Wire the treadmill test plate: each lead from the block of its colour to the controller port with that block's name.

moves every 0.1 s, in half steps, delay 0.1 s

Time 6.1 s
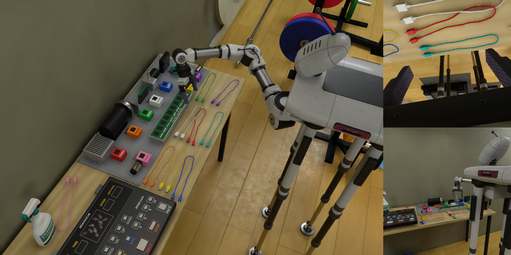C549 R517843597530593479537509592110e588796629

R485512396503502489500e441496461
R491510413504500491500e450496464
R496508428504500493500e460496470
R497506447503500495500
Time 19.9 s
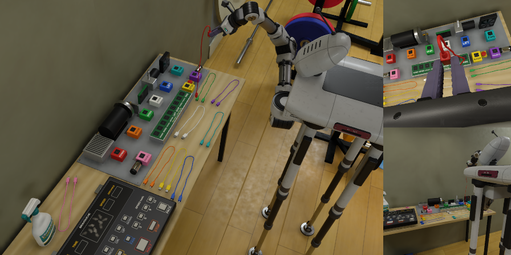C549 R537758618435571528539500592013e632782631

hold
hold
hold
hold
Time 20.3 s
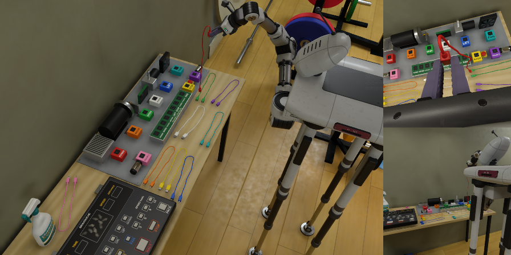C549 R537758618435571528539500592013e632782631

hold
R520508482
R539520462
R556536440e540516503
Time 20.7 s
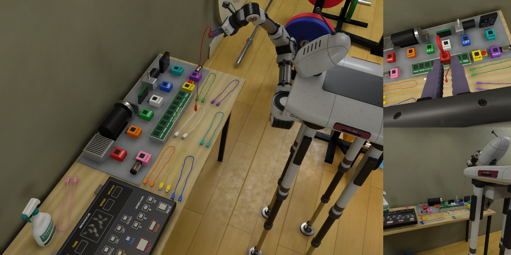C549 R539759616435571528539500592013e632782631

R559550429e542518502
R547572424e533526507
R527592428e520532511
R502606435e506532513
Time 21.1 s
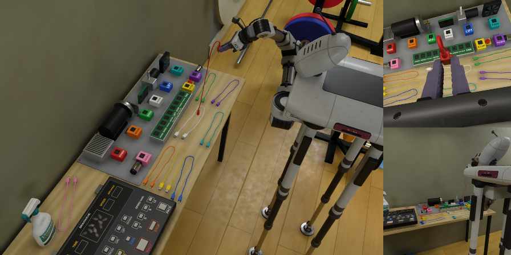C549 R549771602435570528539499592013e640786632

R486612444498500499500e495528512
R472612448e483522513
R467612449e474514510
R460610447e462504507
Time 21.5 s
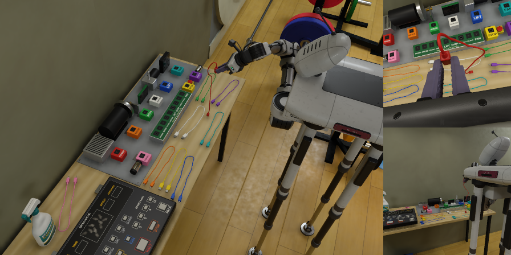C549 R546793591435571528539500592013e640791634

R456608448e453496503
R449604446
R447600447
R439598449e396506499
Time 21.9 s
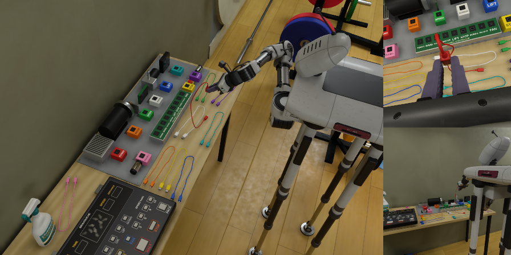C549 R536815581435571528539500592013e630791635

R432596453e380520497
R422592460
R415586466
R407580475
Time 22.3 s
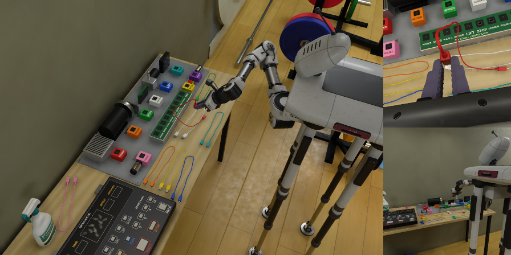C549 R522834572435571528539500592013e608792634

R401576483
R395572491e413532473
R393570496e421534473
R392568500e428540473
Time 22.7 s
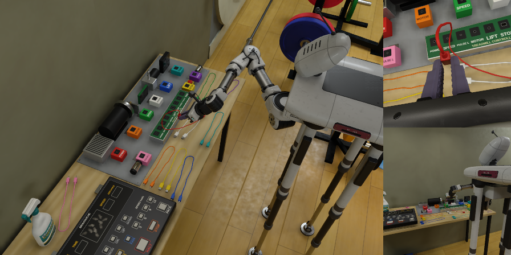C549 R502850569435571528539500592013e589798630

R395570503e435546475
R403568509e446546478
R417566514e454544478
R434558517
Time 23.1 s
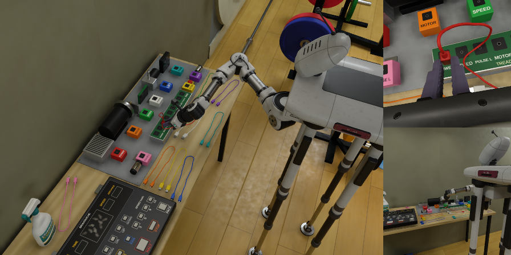C549 R482864570435571527539500592013e575806625

R451546518
R471528515
hold
hold
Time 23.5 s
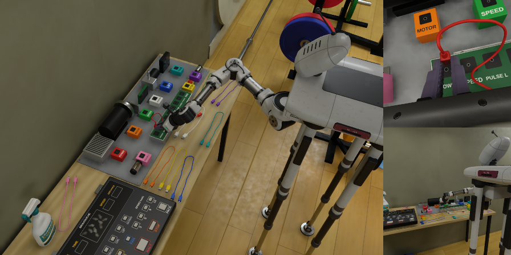C549 R474872572435571527539500592013e571813623

hold
hold
hold
R499498502
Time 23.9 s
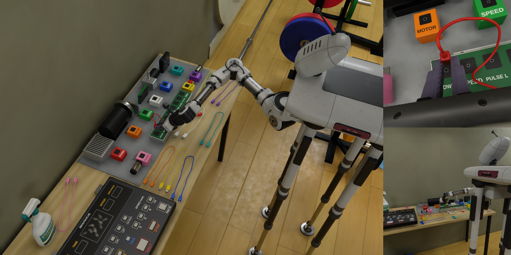C549 R474872572435571527539500592013e571813623

hold
hold
hold
R503508489
R507516479500498500500
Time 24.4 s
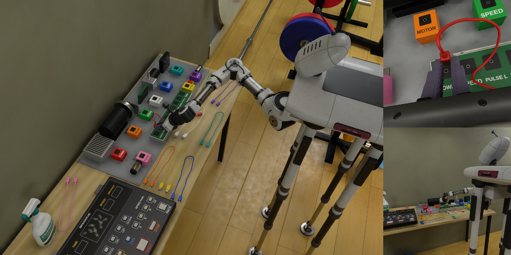C549 R474872573435571528539500592013e571813623

R507520481
R502518493
R500516500
R500516500
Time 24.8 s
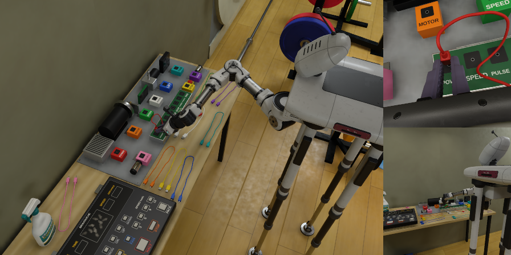C549 R475875570435571527538500592013e569815622

R500516500e498504499
R500516500e498502499
hold
hold
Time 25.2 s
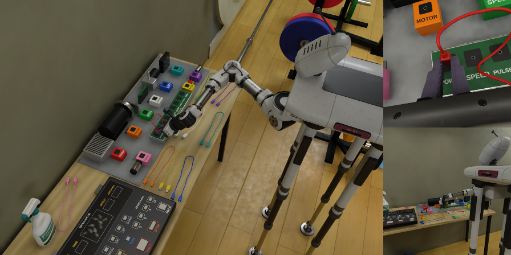C549 R475877570434570527538500592013e569816622

R500508500
hold
hold
hold
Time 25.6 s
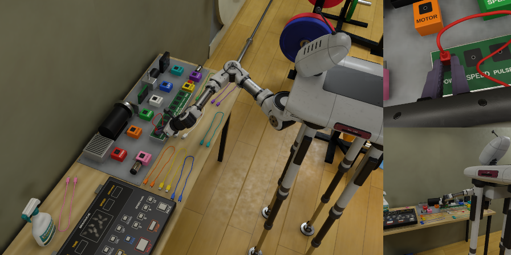C549 R475878570434570527538500592013e569816622

hold
R500514500499500496500
R500520500498500494500
R498526501498500492500
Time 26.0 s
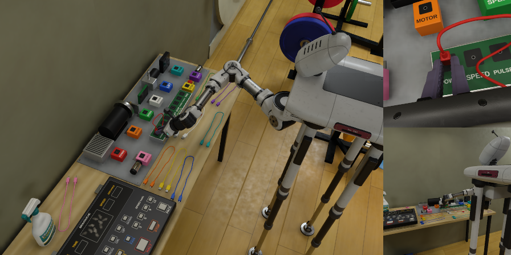C549 R475878570434570527538500592013e569816622

R498532501
R498532501498500492500
R500526500
R500514500498500494500
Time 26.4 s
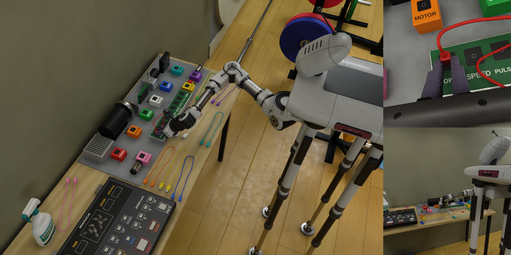C549 R475879570435571527539500592013e568818622

R500506500499498496500
R500500500499498498500
R500498500500500500500
hold
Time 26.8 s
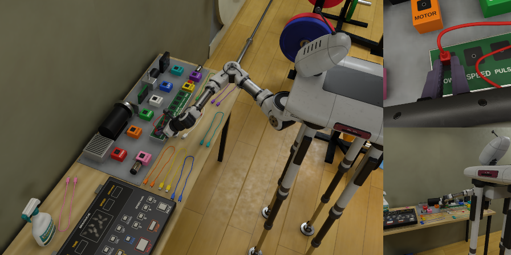C549 R475879570435571527538500592013e569818622

hold
hold
R500498500501500502510
hold
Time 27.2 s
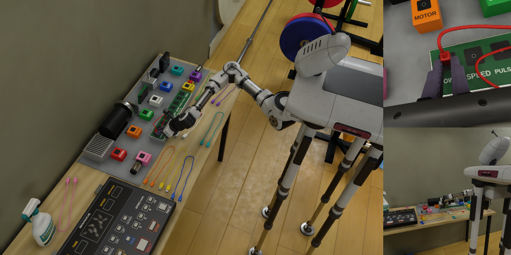C549 R475879570435571527538500592013e569818622

hold
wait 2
R500500500
hold
hold
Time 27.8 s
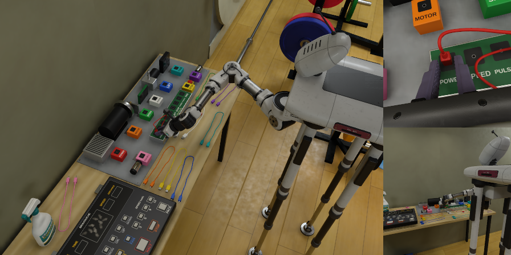C549 R475879570435571527538500592023e569818622

hold
hold
hold
R522478496e510478505
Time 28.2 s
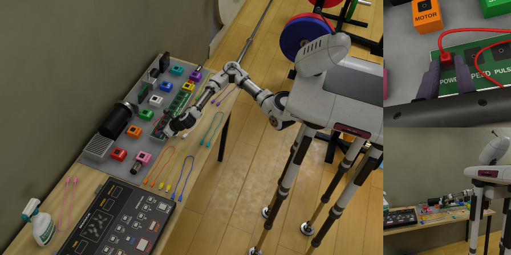C549 R475879570435571527538500592023e569818622

R542456494499498498500e522464512
R562450505496494493500e548458530
R569462524493488483500
R568476541491476467500
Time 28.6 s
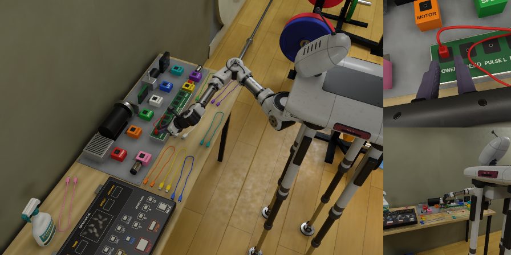C549 R482872569435572525537500593023e573812625

R561486547489466453500
R553494547490458445500
R546498543492456442500
R541500540497454440500
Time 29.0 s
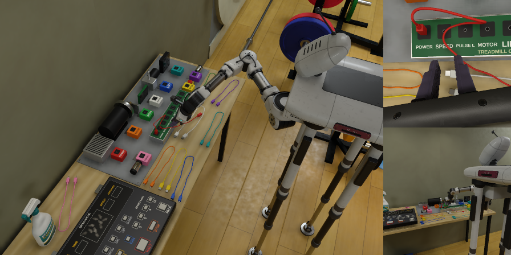C549 R495869578455589509517499599023e588806632

R541502540501454439500
R540502538507454438500
R540504538511454438500
R539506541516454439500e436488460
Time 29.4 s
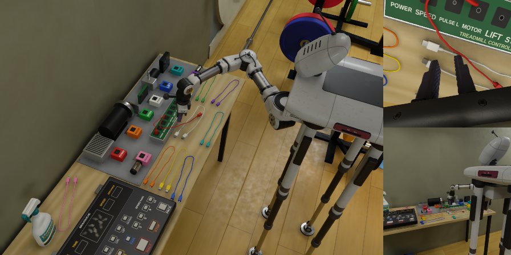C549 R503869586494600500485499599023e585805630

R539508543522454439500e437486456
R541510542528454444500e439490455
R544514544532454447500e444480452
R547518549534456451500e455468453
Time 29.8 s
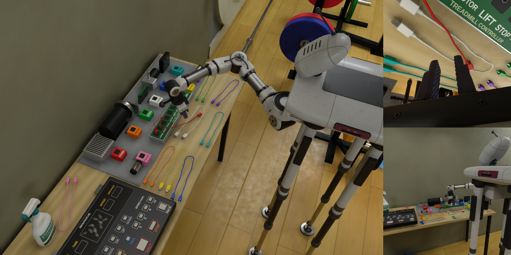C549 R511870594532593516454500589023e573803622

R548522551533460457500e469474463
R548532551527470469500
R542538544518482482500
R527526530508492491500
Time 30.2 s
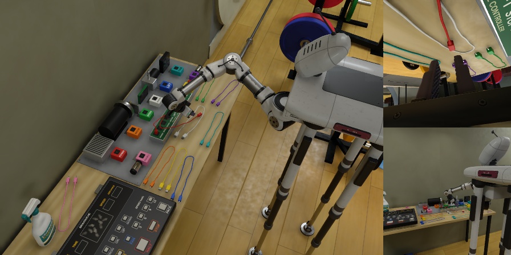C549 R521875603549574545432500573023e566799616

R512512511
hold
hold
hold
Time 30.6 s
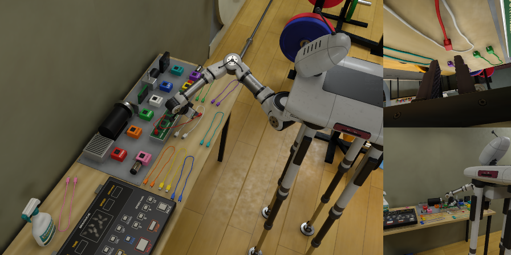C549 R525878607550571550429501571023e567800617

hold
hold
R499500498
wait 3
R516512518
R529526535501502502500
R534538540
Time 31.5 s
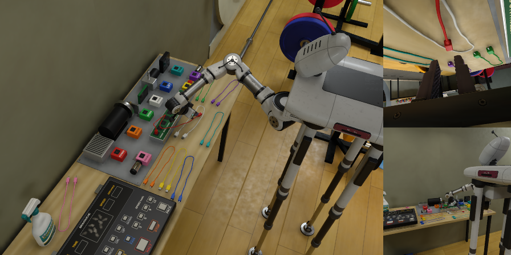C549 R525879607550571550429500571023e568801618

R528540531e518512518
R516540520e507516510
R509534510e499512502
R503522503e496514501
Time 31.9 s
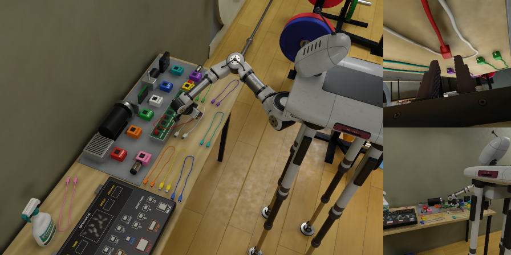C549 R531887614550571550430500571023e572803622

Re498502499
hold
R500500500500500500477
R500500500
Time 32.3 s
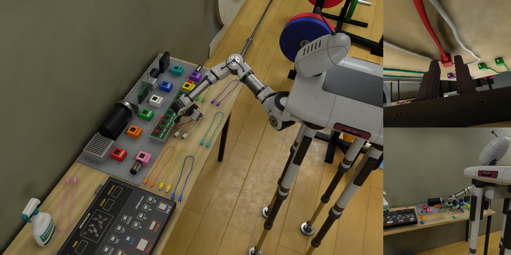C549 R531890615550571549430500571023e572804622

hold
hold
hold
hold
hold
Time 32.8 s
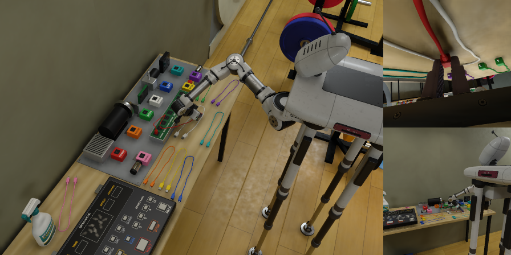C549 R531890615550571549430500571013e572804622

hold
R498472499
R493444492499502502500
R477424471493508506500
R460422449490512509500
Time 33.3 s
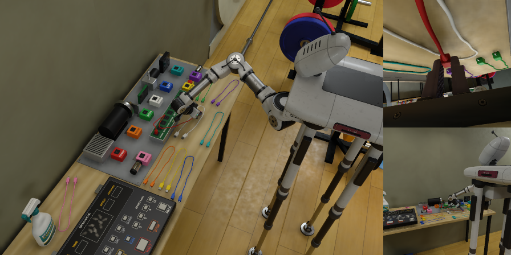C549 R531884614550571549430500572013e573801622

R444426429485516515500e483472476
R436434416483518520500e477474471
R433440411482522524500e478482473
R431444412481526528500e481488478
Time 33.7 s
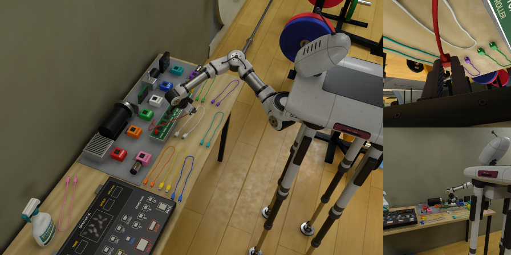C549 R521870601547580537438500578013e570796618

R431446412478528531500e487488483
R431446414479530535500e492486486
R430450416480532537500e494486487
R429454419483532540500e494484487
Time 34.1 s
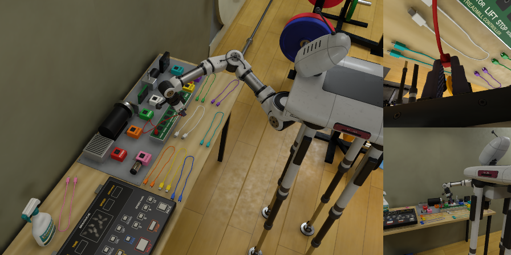C549 R507858584533593518454500589013e567793614

R423458422483532542500e491500492
R419464428486532544500e488516495
R412472434488534545500e483518492
R407478437491534546500e478524490
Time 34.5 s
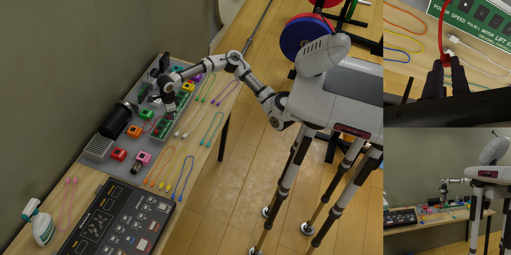C549 R491850568508600502475500597013e565793612

R404484440492534546500e474520483
R401492445496532545500
R398494450501532546500
R396498451503530545500
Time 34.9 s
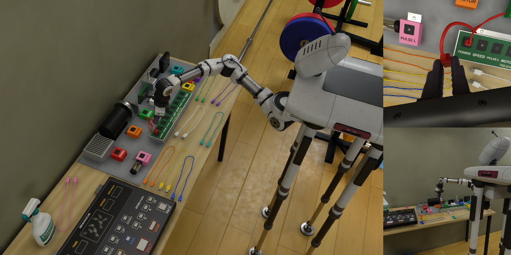C549 R472846556477597500499500600013e560796608

R394500450504530543500e457498439
R392504450505528540500e452500427
R392512450509526537500e448510415
R397526453510524535500e447526409
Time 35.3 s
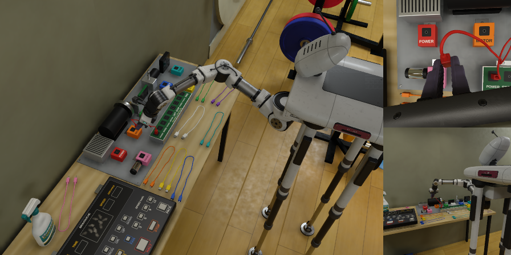C549 R451845547451587509520501598013e551796596

R407550458510520528500e452540412
R420572467509518524500e458552420
R444588481507512519500e469556444
R468594491506508513500e480556466
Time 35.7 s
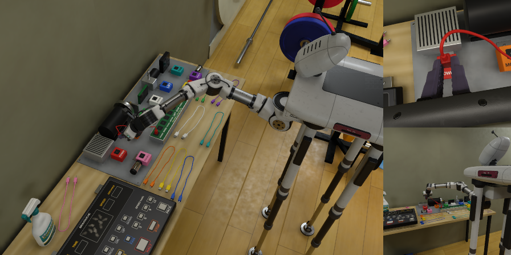C549 R432854538438575522534501594013e541803579

R486586502504504507500e487546483
R492570502e493534490
R497542503e497520497
hold
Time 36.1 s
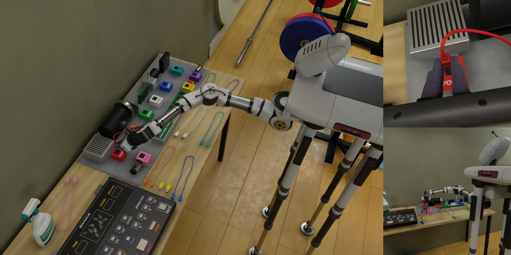C549 R427870537434570527538500592013e537813574

hold
hold
hold
R500508500
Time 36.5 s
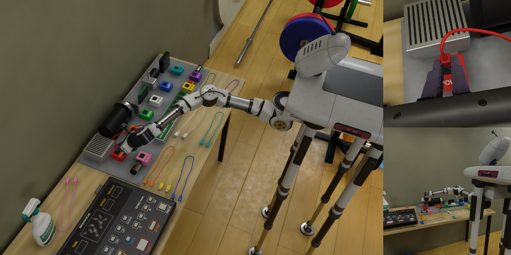C549 R427873537434570527538500593013e537814573

R502516499
R502522499
R500520500
R500518500
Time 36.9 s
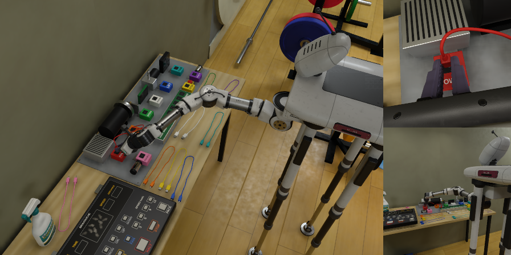C549 R427876537434570527538500592013e537815573

R499514498
R499510498
hold
hold
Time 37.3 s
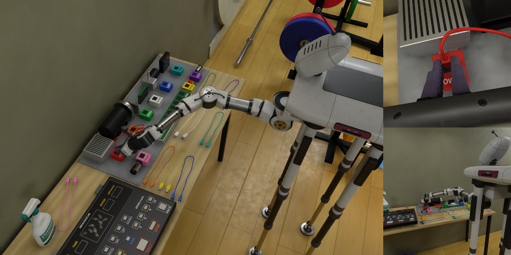C549 R427877537434570527538500592013e537817573

R500512500
R500518500499500496500
R500526500498500494500
R500532500496500493500
R499532498
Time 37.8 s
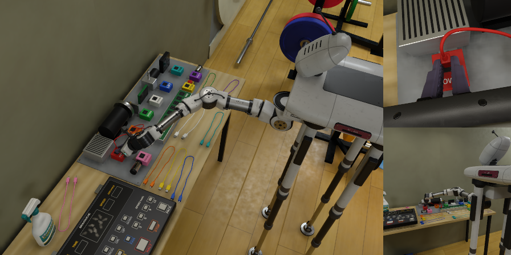C549 R427878537434570527538500592013e537818573

R499528498498500494500
R499514498501500498500
R500506500
R500500500500500500500
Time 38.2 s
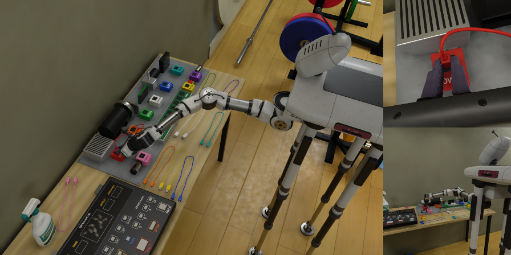C549 R427879537435570527538500592013e537818573

R502498499
R501496498501500502500
hold
hold
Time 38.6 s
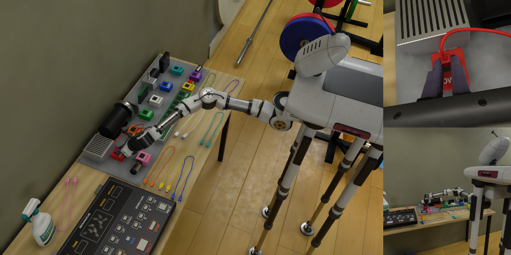C549 R427879537434570527539500592013e537818573

R500496500500500500510
Re502492499
hold
hold
hold
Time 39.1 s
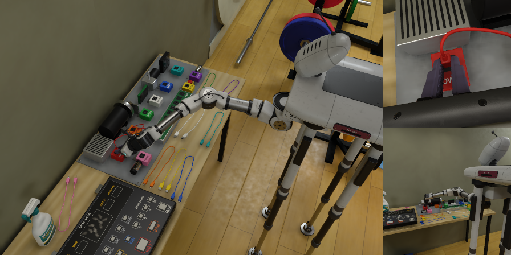C549 R427879537435571527539500592015e537817573

hold
R500502500
hold
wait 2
R519478493500500500503
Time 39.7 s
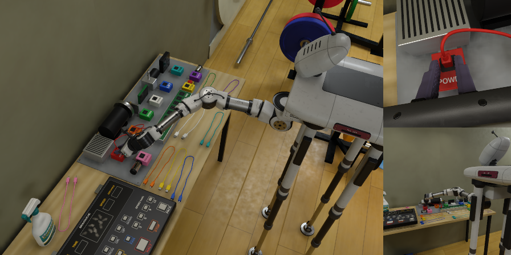C549 R427878537434570527539500592023e537817573

R535454486
R545424483497504497500e512442519
R544412485495510491500
R539404491493520481500
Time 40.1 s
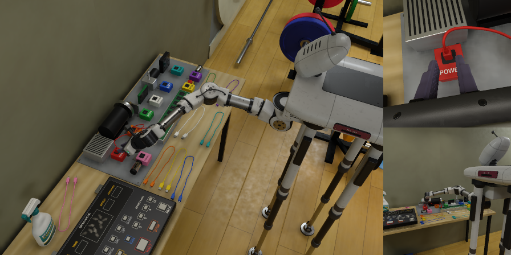C549 R432871535435571527539500592026e538811576

R536408502488528474500
R547424524483536470500e507462488
R565444544478542467500e511468509
R575468559473546464500e515478531
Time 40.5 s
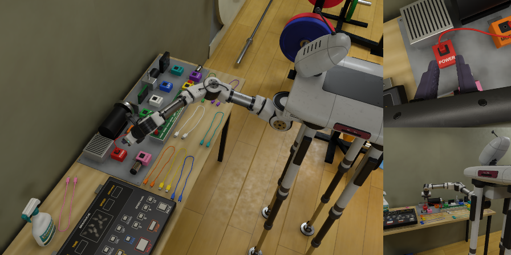C549 R441853535452582531555501584026e540802574

R576484561469548465500
R572496560466550468500
R571502559463550471500
R569504557461550474500
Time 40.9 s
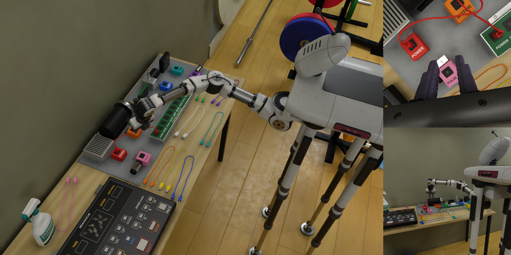C549 R456848546481595523578501562026e543799582

R566504556460548476500e534522582
R564504554457548481500e543522590
R563506553456546484500e556530598
R563508553457546488500e565538602
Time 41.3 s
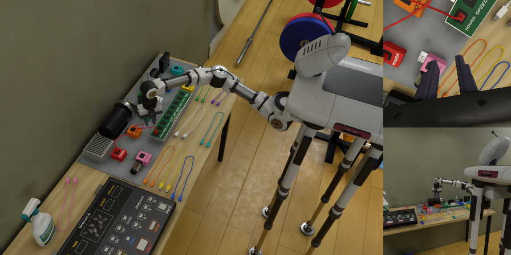C549 R469848557500600498595501533026e550803598

R563514551458544491500e573548602
R560520549459544495500e585556600
R558526548460542499500e591562592
R557534546461540501500e599568584
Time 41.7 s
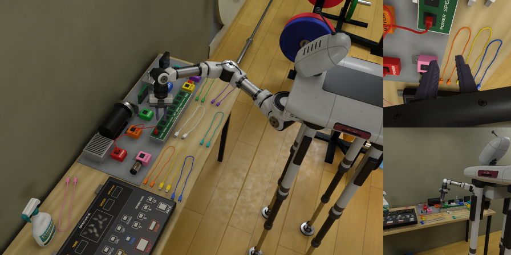C549 R482851567500595469600501502026e565812618

R556542544461538503500
R552550541464536506500
R549558540467534508500
R546568537471530508500e609588533
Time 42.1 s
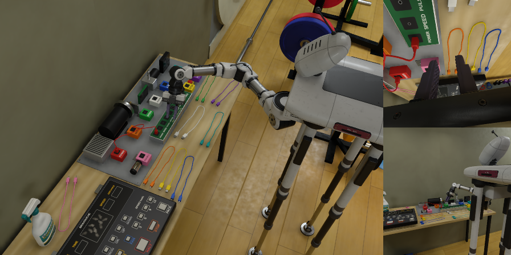C549 R493859576486584447597501475026e586827633

R541574534476526509500
R537574529483518507500
R532568524488512503500
R519544515
